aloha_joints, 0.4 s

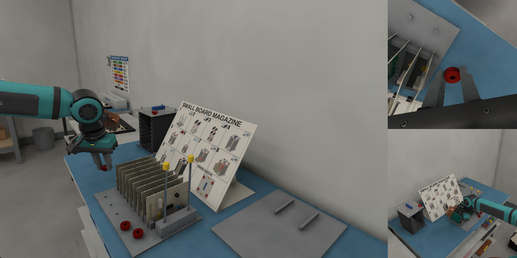R joints 15 -25 127 9 68 -51, 429 -66 95, 21 9 -97, -55 83 -4, 24. Base. Camera 120 -718 463, 72 61 -32, 66 -75 4
[0.262, -0.443, 2.213, 0.156, 1.193, -0.895, 0.22, 0.000, 0.000, 0.000]

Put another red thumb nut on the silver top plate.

[0.009, -0.282, 1.984, 0.124, 1.363, -1.222, 0.14, 0.000, 0.000, 0.000]
